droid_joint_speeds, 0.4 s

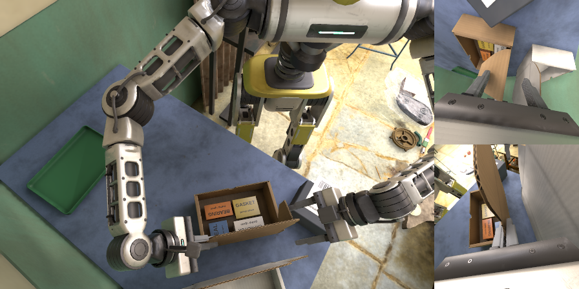R joints 62 48 -66 62 118 -86 -94, 498 -251 163, -14 70 -70, 98 19 0, 2. L joints 54 27 -67 97 75 -55 158, 456 -44 163, 13 -69 -71, 98 18 0, 69. Torso joints 465. Base. Camera 553 -257 802, -44 3 -90, 0 100 3

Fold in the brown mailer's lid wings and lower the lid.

[0.00, 0.00, 0.00, 0.00, 0.00, 0.00, 0.00, 1.00, 0.07, -0.18, -0.01, -0.11, -0.06, -0.04, 0.09, 0.37, 0.000, 0.000, 0.000, 0.000]
